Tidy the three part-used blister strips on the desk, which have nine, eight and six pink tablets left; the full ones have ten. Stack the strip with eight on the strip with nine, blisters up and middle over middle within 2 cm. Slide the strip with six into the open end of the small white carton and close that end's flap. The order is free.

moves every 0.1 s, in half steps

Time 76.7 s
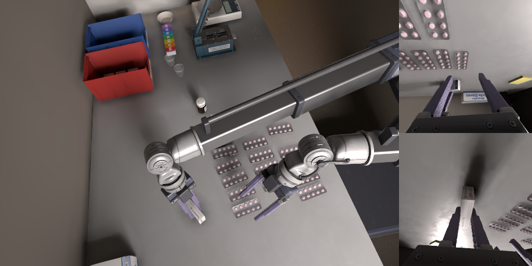C560 R476693291525592469576501565022e484636320 L515684292443577471545500411064e576636311

hold
hold
hold
hold
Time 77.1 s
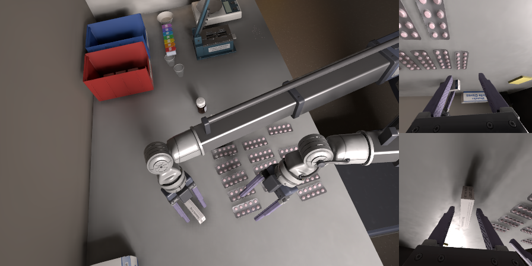C560 R476693291525592469576501565056e484636320 L515684292443577471545500411064e576636311

hold
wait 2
R500494500 L500494500
R500484500e500486500 L500484500e500486500
R502470502e502472500 L502470502e500472500
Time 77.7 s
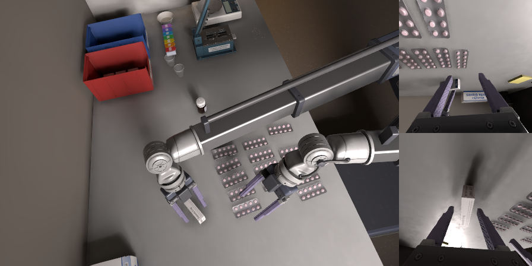C560 R476692291525592469576501565057e484635320 L515682292443577471545500411064e576635310

R502454502e500462504 L502454502e504462502
R502442502e496454506 L502442502e506454502
R500436500e494452506 L502436500e508452503
R500438500e496454504 L502438500e506454502
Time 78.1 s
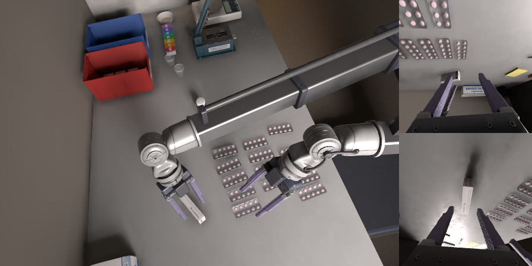C560 R476683291526591468576501564057e483626321 L515673292442576471545500411064e576626311

R502440500e500454502 L500442500e502454500
R502442500e502454500 L500444500e500454500
R502442500e502454500 L500444500e500454500
R502442500e500454500 L502444500e502454500
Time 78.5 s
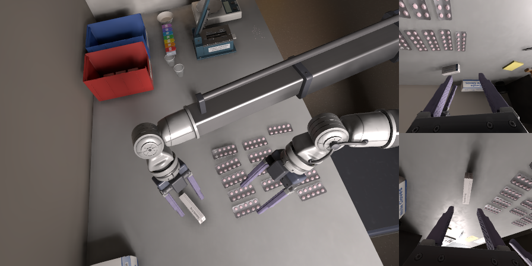C560 R476672291526591468576501565057e483616321 L515662292442576470545500411064e576616311

R502450500e504454498 L502452500e498454498
R500462500e506462494 L502464500e494462496
hold
hold
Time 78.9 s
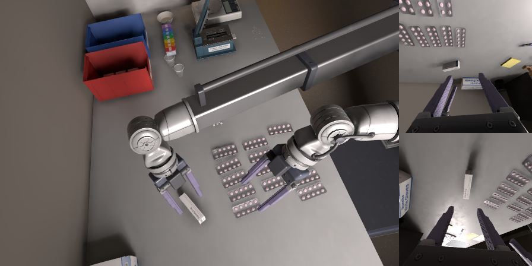C560 R476666291525592469576501565057e484608320 L515656292443577471545500411064e576608310

hold
hold
hold
hold
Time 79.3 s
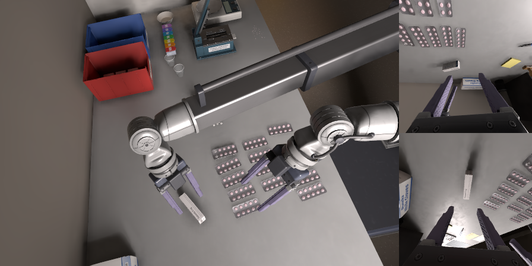C560 R476666291525592469576501565057e484608320 L515656292443577471545500411064e576608310

hold
hold
hold
hold
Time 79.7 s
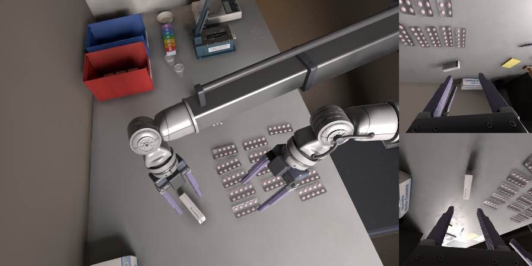C560 R476666291525592469576501565057e484608320 L515656292443577471545500411064e576608310

done
